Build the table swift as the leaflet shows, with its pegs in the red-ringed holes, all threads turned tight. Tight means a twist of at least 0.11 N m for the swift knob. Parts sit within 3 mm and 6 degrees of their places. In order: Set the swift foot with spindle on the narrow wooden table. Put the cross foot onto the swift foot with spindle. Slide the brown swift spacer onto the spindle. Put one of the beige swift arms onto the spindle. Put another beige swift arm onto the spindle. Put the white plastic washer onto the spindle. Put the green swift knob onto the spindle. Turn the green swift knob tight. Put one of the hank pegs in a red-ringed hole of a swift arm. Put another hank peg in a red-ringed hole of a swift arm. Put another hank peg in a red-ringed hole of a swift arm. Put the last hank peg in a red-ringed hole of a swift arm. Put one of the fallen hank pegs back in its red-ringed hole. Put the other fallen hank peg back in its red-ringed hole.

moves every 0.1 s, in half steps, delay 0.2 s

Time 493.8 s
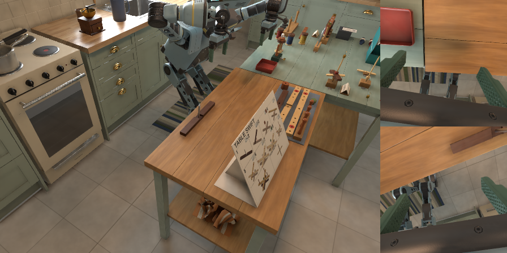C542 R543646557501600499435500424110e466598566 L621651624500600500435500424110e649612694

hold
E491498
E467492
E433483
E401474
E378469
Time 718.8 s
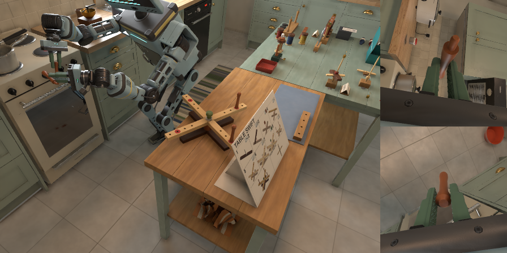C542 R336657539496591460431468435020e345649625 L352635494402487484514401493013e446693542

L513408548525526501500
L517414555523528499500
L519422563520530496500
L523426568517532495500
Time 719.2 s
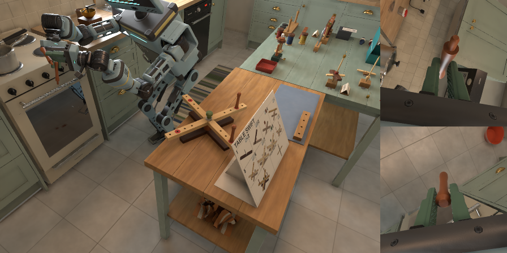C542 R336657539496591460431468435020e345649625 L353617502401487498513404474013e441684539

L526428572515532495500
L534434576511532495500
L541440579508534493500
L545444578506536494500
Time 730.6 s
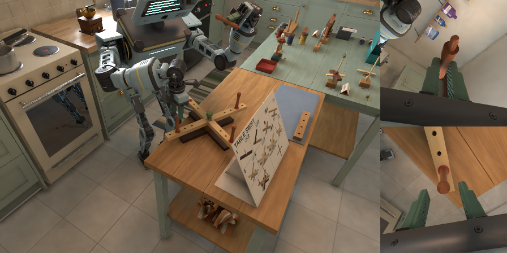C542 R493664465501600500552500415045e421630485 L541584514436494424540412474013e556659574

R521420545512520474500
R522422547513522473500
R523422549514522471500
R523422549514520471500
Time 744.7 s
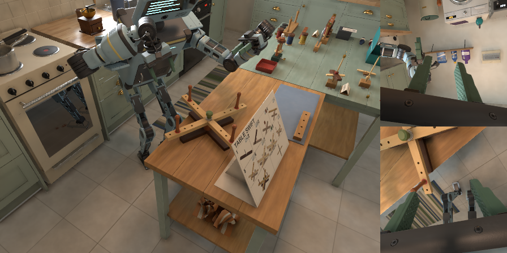C542 R478637492527596508418528449080e396622485 L558622524428526435555465424036e572671596

hold
hold
hold
hold
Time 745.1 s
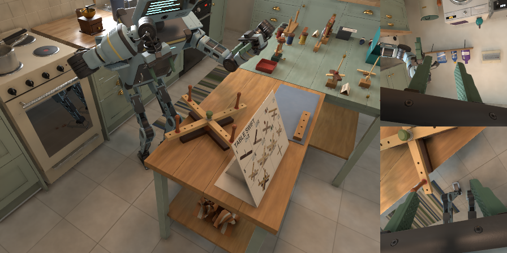C542 R478637492527596508418528449080e396622485 L558622524428526435555465424036e572671596

done
